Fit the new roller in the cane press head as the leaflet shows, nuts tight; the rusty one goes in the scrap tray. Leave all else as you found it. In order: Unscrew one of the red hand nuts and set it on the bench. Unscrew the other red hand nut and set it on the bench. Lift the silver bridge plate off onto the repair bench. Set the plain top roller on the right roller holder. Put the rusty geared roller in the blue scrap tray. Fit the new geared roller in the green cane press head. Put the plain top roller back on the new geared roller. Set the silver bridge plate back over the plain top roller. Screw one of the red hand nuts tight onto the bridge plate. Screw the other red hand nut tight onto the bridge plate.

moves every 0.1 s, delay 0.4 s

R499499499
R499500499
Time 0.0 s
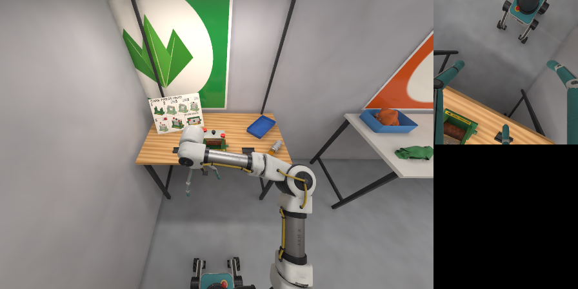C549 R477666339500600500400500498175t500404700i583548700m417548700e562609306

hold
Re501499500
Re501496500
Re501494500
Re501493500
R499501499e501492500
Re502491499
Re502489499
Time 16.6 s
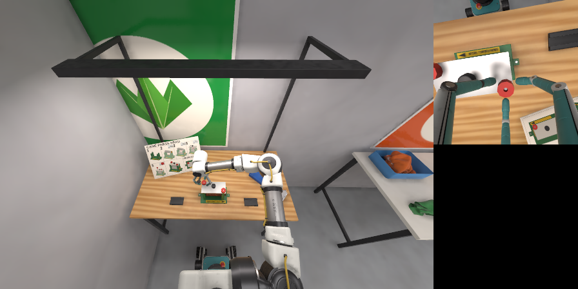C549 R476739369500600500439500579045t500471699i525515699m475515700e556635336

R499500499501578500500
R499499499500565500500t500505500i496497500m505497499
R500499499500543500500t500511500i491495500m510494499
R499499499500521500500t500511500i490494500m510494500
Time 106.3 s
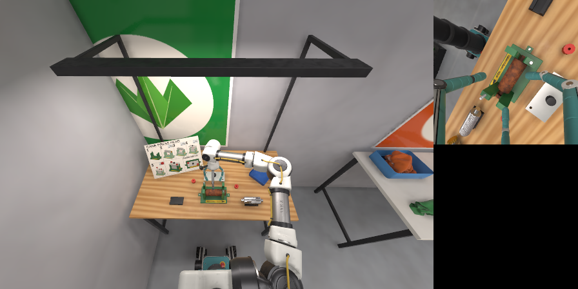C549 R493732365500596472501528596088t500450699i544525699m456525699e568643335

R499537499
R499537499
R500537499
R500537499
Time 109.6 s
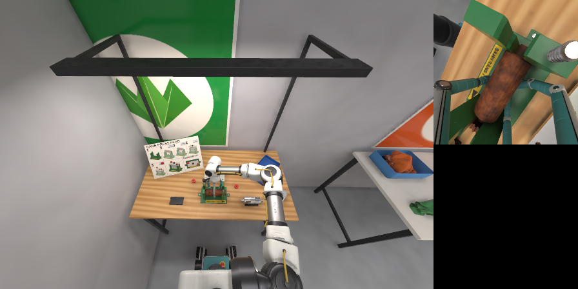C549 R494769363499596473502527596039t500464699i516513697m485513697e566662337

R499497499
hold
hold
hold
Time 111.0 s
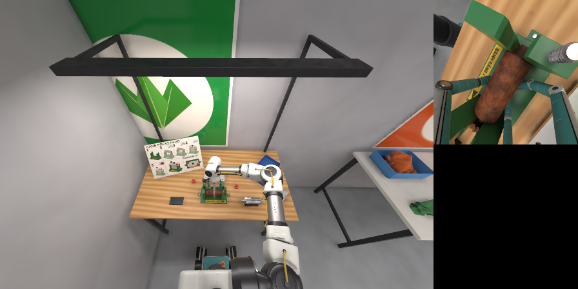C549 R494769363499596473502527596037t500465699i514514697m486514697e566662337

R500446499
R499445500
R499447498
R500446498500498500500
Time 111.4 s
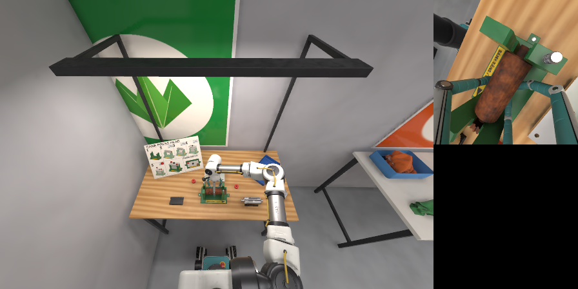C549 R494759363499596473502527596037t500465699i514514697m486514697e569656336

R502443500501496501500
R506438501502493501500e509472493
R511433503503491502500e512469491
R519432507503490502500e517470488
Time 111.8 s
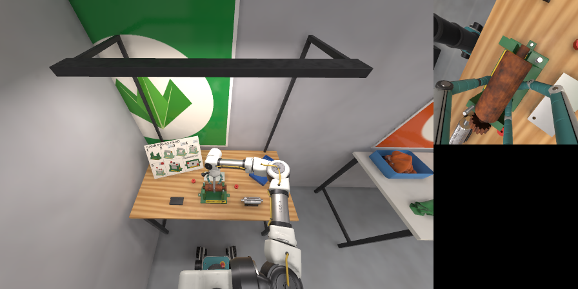C549 R494742363499596474502526596037t500465699i514514697m486514697e571647335

R529436512503489502500e521475487
R540447517503489502500e525481486
R550460522503489502500e529489486
R557475526503489502500e532498486
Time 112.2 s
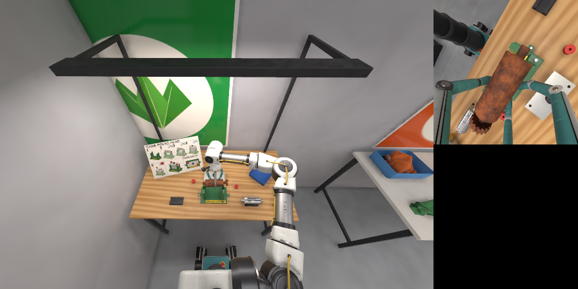C549 R497725364499597476494524597037t500465699i514514697m486514697e575637332

R561487527503489502500e532505487
R562499528504489501500e530511489
R561506527504489501500e528512489
R560513527504489501500e526515490
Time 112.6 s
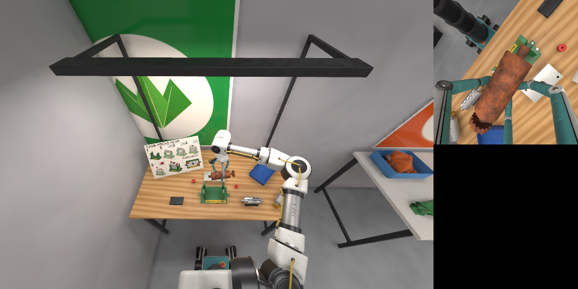C549 R510710370499598480481519596037t500465699i514514697m486514697e585632327

R559517526504488501500e523516491
R558520526504488501500e521519492
R557523525504488500500e517519494
R556526525504489500500e516520493
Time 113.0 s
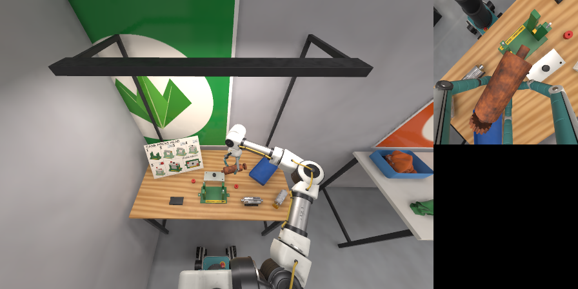C549 R530711380499599484469515594037t500465699i514514697m486514697e594636323

R555528525504489500500e513519494
R554530524504489500500e511520495
R553531524505489500500e508519498
R552532523505489500500e506521499
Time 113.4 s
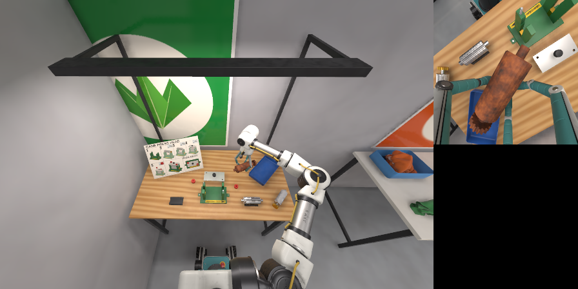C549 R549719389499599488456510589037t500465699i514514697m486514697e601642320

R552534523505489500500e503522501
R551535522504489500500e500524503
R550537522504489499500e495525505
R546538520504489499500e492525506
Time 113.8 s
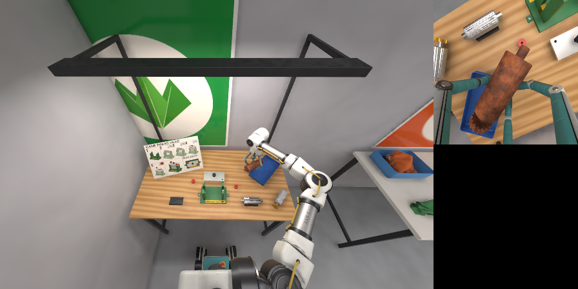C549 R567731398499600492445506584037t500465699i514514697m486514697e604649319

R541538518505489499500e490525509
R532533514504491499500
R522525509503493499500
R511514504
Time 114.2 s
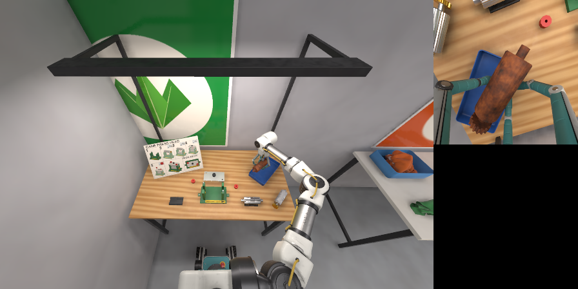C549 R584744407499600496435502576037t500465699i514514697m486514697e604657319

hold
hold
hold
hold
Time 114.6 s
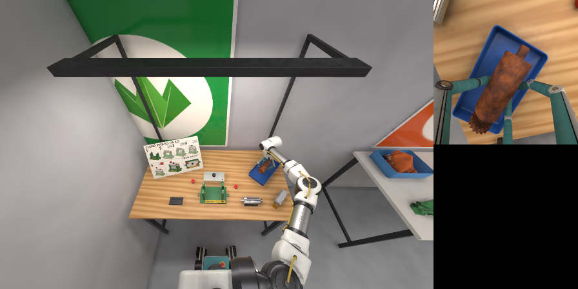C549 R595757412499600500428499569037t500465699i514514697m486514697e601663321

hold
hold
R498494497
hold
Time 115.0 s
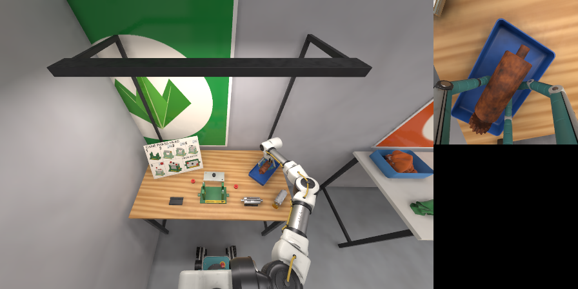C549 R595758412499600500427499569037t500465699i514514697m486514697e601663321

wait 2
R496500501
R493507503500501499500
R493516504
R494522502
R498525499
R499525497500500499500
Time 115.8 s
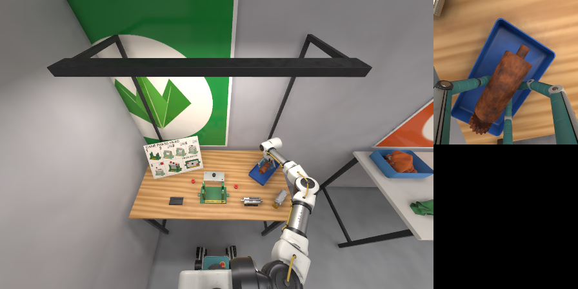C549 R595760413499600500428499569037t500465699i514514697m486514697e600664322

R499520497
R499513497
R498505498
hold
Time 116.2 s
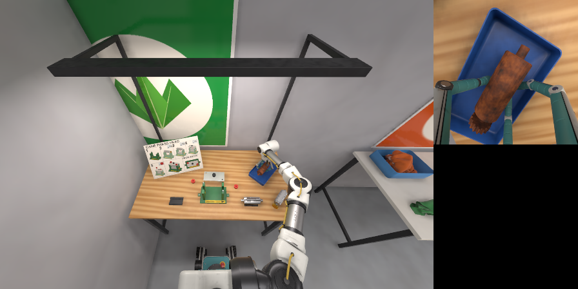C549 R594769414500600500428500569037t500465699i514514697m486514697e596670323

hold
hold
R499499497i494490497
Rt500508499i501495500m499495500
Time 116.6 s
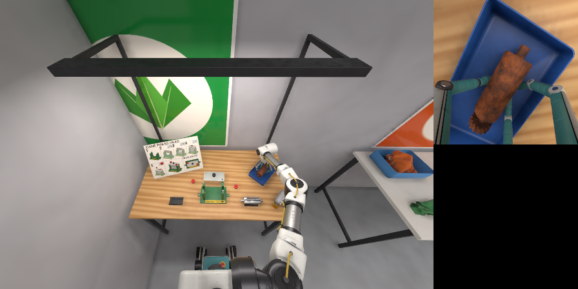C549 R594774414500600500428500569037t500465699i514514697m486514697e594673324

Rt500496500i516503502m484503502
Rt500489501i526509503m474509503
Rt500488501i526510502m474510502
Rt500492500i514507500m486507500
Rt500498500i504503500m496502500
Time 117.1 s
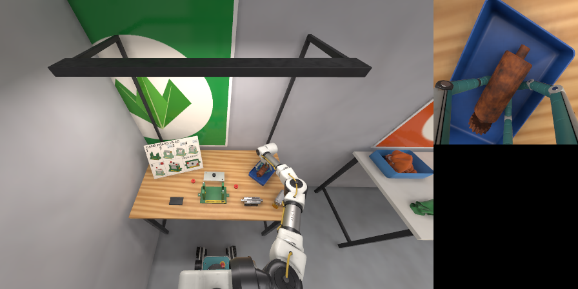C549 R595774414500600500428500569042t500464699i518514698m483515698e594673325

hold
Ri499500500m501500500
hold
Ri499499500
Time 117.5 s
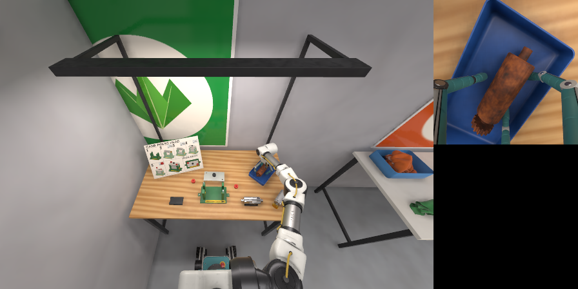C549 R595774414501600500428500569084t500452700i542524699m458524700e594673325

hold
Ri499499500
hold
Ri498499500
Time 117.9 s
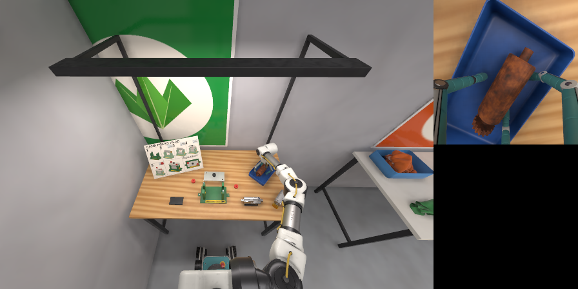C549 R595774414500600500428500569083t500452700i542524699m459524700e594673325

hold
hold
R499499499
Ri499500500
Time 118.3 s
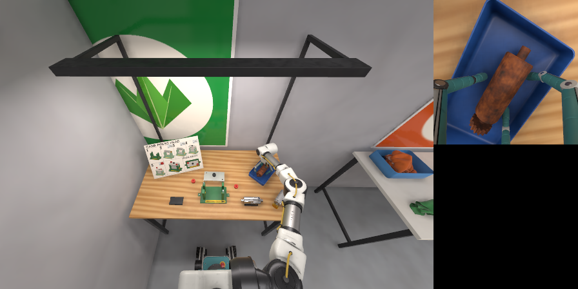C549 R595774414500600500428500569083t500452700i541524699m459524700e594673325

Rm500499500
hold
hold
R499499498
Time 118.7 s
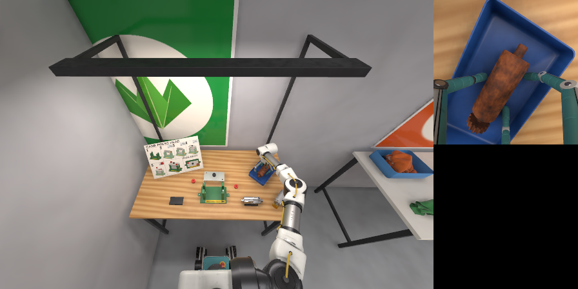C549 R595774415500600500428500569082t500452700i541523699m459524700e594674325

hold
R499498498
R499491498
R499481498t500500499i501501500m499500499e502490501
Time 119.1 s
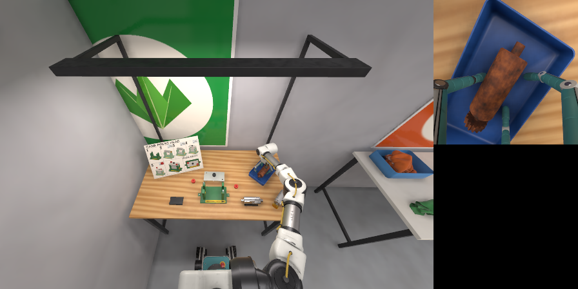C549 R595774415500600500428500569082t500452700i541523699m459524700e594674326

R499468498m499501499e507483498
R499457497t500499499i503502500m498502500e510477497
R501449489e520473491
R505445480t500498500i502501500
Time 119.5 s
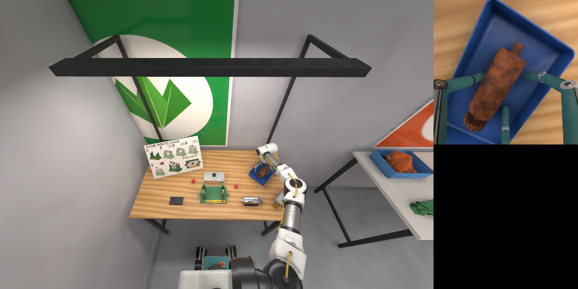C549 R595773414500600500428500569083t500451700i540524699m459523699e595672325

R511449464500499500500t500499501
R516457451
R520470440
R522480435e552489445
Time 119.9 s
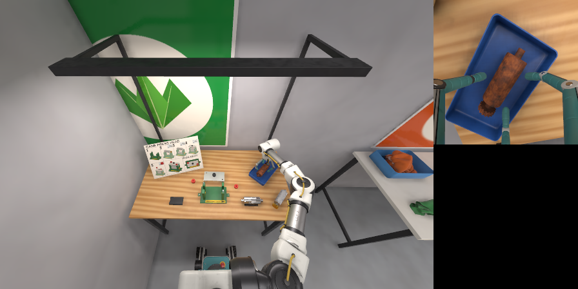C549 R596758412501600501428500569087t500450699i543525699m457525699e602663321

R522490432499499501500e548494442
R523496431e543499441
R522502431e538504440
R522507431499499500500e533507440
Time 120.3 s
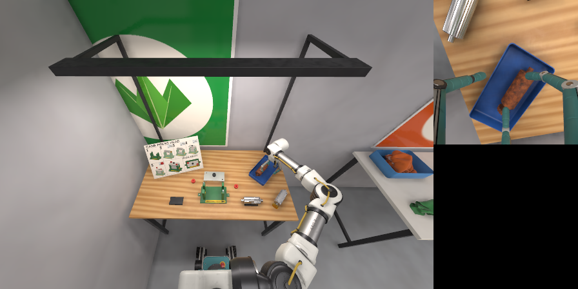C549 R603746393501600501427500569088t500449700i543525699m457525699e620657305

R521513434e528507440
R520518438499499500500
R516521451
R511522465
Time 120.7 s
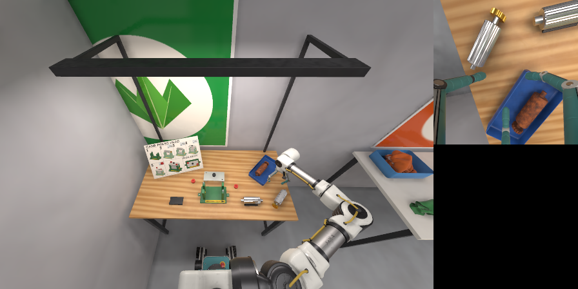C549 R609747374500600501427500568088t500449700i543525699m457525699e633657285

R505516481
hold
hold
hold
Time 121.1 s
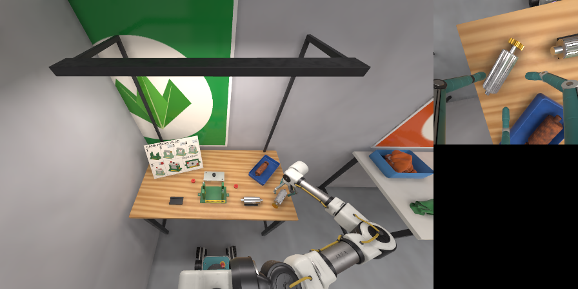C549 R615753357500600501426500567088t500449700i543525699m457525699e639659270

hold
hold
hold
R499498500
hold
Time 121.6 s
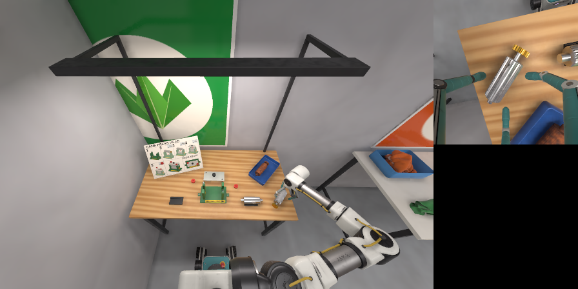C549 R616756355500600500426500567088t500449700i543525699m457525699e639660268

hold
R499499500
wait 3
R497507500
R495517500
R495527500
R496532500
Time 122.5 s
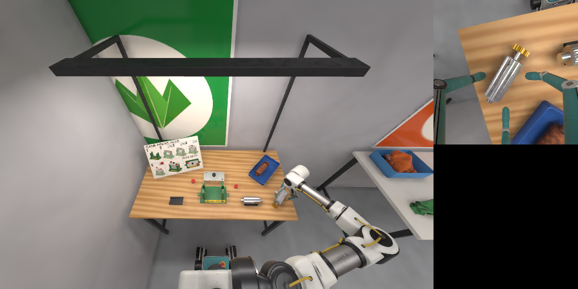C549 R616756355500600500426500567088t500449700i543525699m457525699e639660269

R497533500
R498533499
R499527499
R499519499
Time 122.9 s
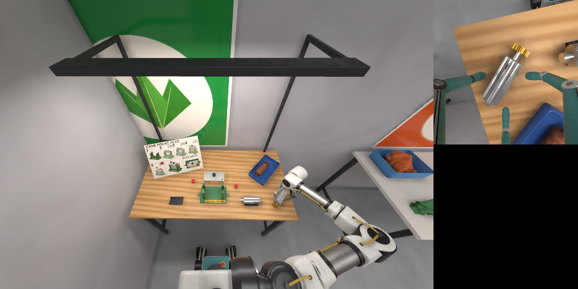C549 R615762355500600500426500567088t500449700i543525699m457525699e638661271

R499510498
R499504498
hold
Rt500503500i498498500m502498500
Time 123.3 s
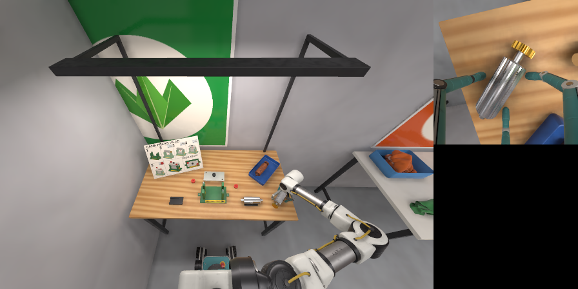C549 R614772356500600500426500567088t500449700i543525699m457525699e637663274

Rt500508500i493496500m507496500
Rt500512500i490494500m510494500
Rt500512500i490494500m510494500
Rt500512500i490494500m510494500
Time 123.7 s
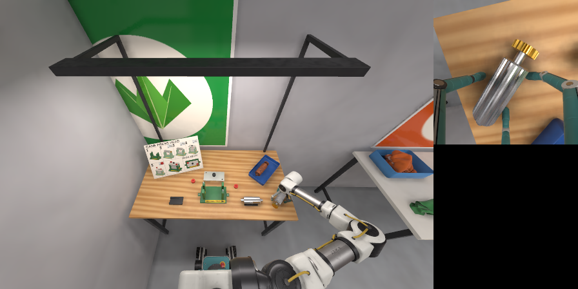C549 R614774355500600500426500567088t500449700i543525699m457525699e637664274

Rt500513500i490494500m510494500
Rt500499500i490494500m510494500
Rt500497499i490493500m510493500
Rt500508498i495496498m505496498
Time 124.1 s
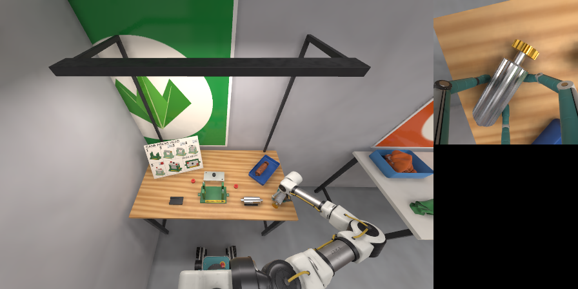C549 R614774355500600500426500567061t500463700i532519699m468518699e637664274

Rt500517497i492494496m508494496
Rt500521496i488491495m512492495
hold
hold
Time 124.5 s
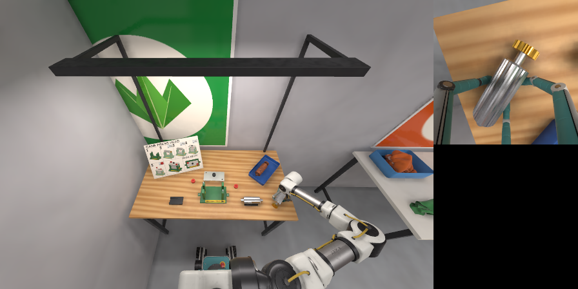C549 R614775355500600500426500567046t500463700i522514700m479514700e637664274

Rt500517496i492491497
hold
R498496500
hold
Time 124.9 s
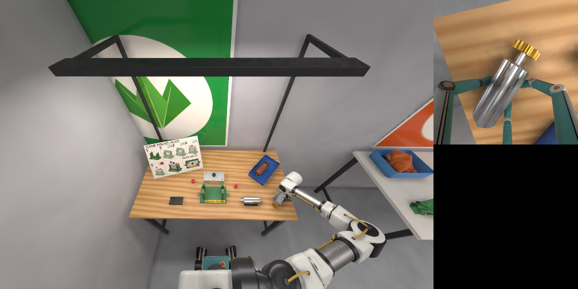C549 R614775355500600500426500567040t500467700i518515698m483515698e637664274

R498491500
R498481499
R493468499501495500500
R484453499502486500500e504488491
R469442499503476500500
R456441500504470499500
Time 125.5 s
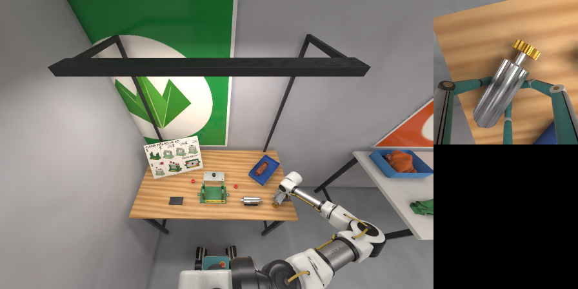C549 R614775355500600500426500567040t500468699i517516698m483516698e637664273

R446446499504467498500
R440452499504466498500
R437456500503466498500
R435459500503466497500
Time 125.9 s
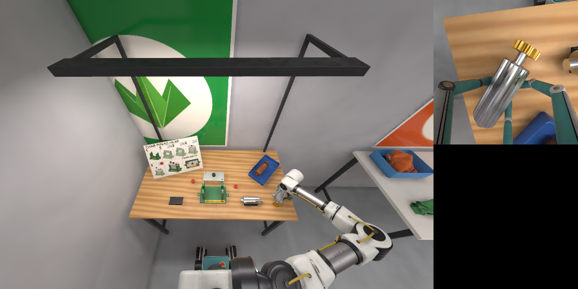C549 R608761355500600503416498554040t500468699i517516698m483516698e638660270

R434461500503466497500e490488526
R433463500504466497500e487488530
R433466499504467496500e485484532
R432468500504467496500
